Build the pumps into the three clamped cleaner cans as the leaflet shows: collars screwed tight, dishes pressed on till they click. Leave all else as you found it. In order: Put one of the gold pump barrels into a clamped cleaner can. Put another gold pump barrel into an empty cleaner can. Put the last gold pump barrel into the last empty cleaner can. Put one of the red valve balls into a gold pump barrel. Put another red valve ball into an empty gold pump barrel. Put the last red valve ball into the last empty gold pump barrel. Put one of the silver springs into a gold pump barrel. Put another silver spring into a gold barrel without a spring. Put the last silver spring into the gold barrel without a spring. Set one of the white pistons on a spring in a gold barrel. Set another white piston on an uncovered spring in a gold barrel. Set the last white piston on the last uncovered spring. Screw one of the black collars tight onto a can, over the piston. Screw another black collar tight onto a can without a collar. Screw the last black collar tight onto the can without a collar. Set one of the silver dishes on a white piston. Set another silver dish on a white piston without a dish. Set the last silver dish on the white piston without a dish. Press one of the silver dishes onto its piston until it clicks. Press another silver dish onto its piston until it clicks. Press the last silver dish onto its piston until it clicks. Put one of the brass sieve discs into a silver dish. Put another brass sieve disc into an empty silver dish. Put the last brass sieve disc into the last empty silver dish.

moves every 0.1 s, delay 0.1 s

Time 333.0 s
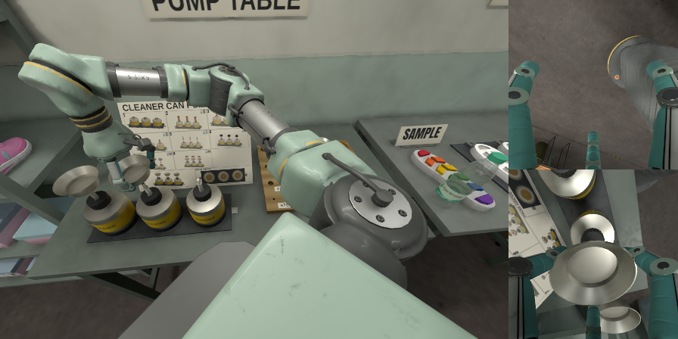C547 R424589330501600500431500428069t500456646i536522646m464521646e487547356 L387593203500600500536500593142t500582647i571459647m429459647e394547134 E450548

hold
R504498501
hold
hold
Rt500504500m516496497
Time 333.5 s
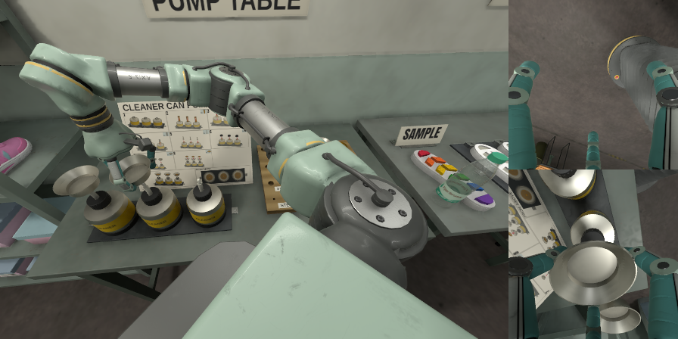C547 R424589330501600500431500428069t500456646i536522646m464521646e487547356 L387593203500600500536500593142t500582647i571459647m429459647e394547134 E450548

hold
R501499500
hold
R502501501498500503500
R504505501494500507500
R505507501493500508500
